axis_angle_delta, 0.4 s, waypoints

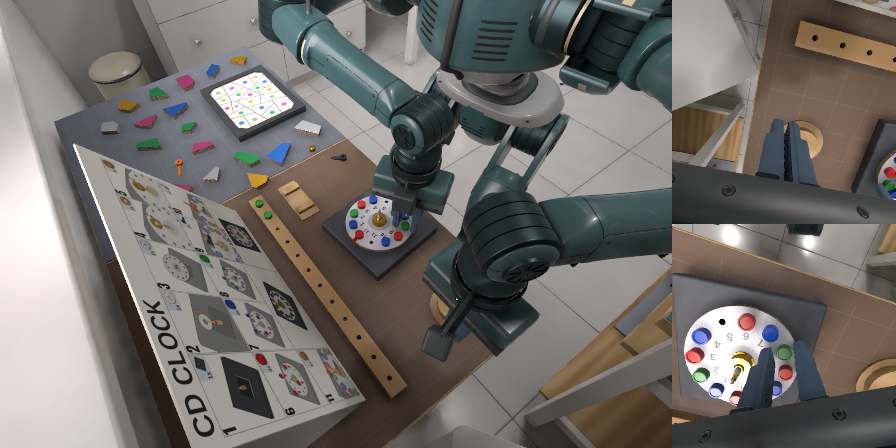R 391 115 810, 0 -1 -100, -35 94 -1, 21. L 509 289 858, 1 0 -100, -17 -99 0, 3. Base. Camera 719 321 1332, -38 -45 -81, -71 70 -6

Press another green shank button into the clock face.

right position: 0.0 0.0 0.6; rotation: 0.79 -0.60 -0.17 0.4; gripper: 0.7
left position: 0.0 -0.1 0.0; rotation: -0.70 0.42 0.58 0.2; gripper: 0.7
base: 0.0 0.0 0.0
